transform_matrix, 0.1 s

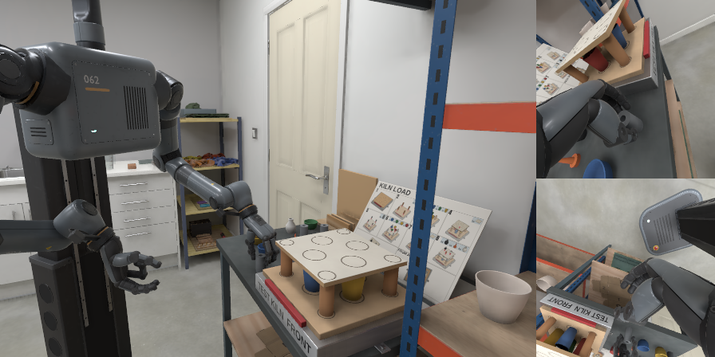R 236 -42 111, 86 47 -21, -18 -12 -98, 38, tips 17 20 123, 26 74 125, 6 74 125, -13 40 66. L 374 265 45, 0 0 -100, -98 18 0, 38, tips 17 -19 123, 26 -74 124, 6 -74 125, -13 -40 66. Base. Camera 782 -541 498, -42 88 -21, 90 43 0
right matrix: 0.479 -0.176 0.860 0.236 -0.877 -0.115 0.466 -0.042 0.017 -0.978 -0.209 0.111; gripper: 0.038; thumb: 0.017 0.020 0.123; index: 0.026 0.074 0.125; middle: 0.006 0.074 0.125; ring: -0.013 0.040 0.066
left matrix: -0.177 -0.984 0.004 0.374 -0.984 0.177 -0.002 0.265 0.001 -0.004 -1.000 0.045; gripper: 0.038; thumb: 0.017 -0.019 0.123; index: 0.026 -0.074 0.124; middle: 0.006 -0.074 0.125; ring: -0.013 -0.040 0.066
base: 0.000 0.000 0.000

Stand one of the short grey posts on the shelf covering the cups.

right matrix: 0.479 -0.175 0.860 0.236 -0.877 -0.115 0.466 -0.042 0.018 -0.978 -0.209 0.111; middle: 0.006 0.074 0.124
left matrix: -0.176 -0.984 0.005 0.375 -0.984 0.176 -0.002 0.265 0.001 -0.005 -1.000 0.042; gripper: 0.031; thumb: 0.017 -0.023 0.123; index: 0.026 -0.070 0.124; middle: 0.006 -0.069 0.125
